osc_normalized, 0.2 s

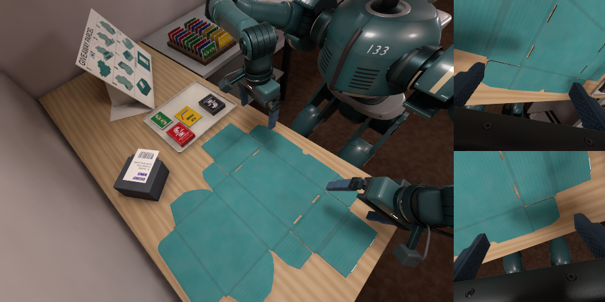R 413 -53 160, 0 0 -100, 0 -100 0, 110. L 404 270 118, 4 -49 -87, 36 -80 47, 110. Base. Camera 690 276 617, -24 -50 -83, -81 58 -12

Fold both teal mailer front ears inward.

[0.000, 0.000, 0.000, 0.000, 0.000, 0.000, -1.00, 0.043, -0.188, 0.018, 0.058, -0.004, -0.102, -1.00, 0.000, 0.000, 0.000]
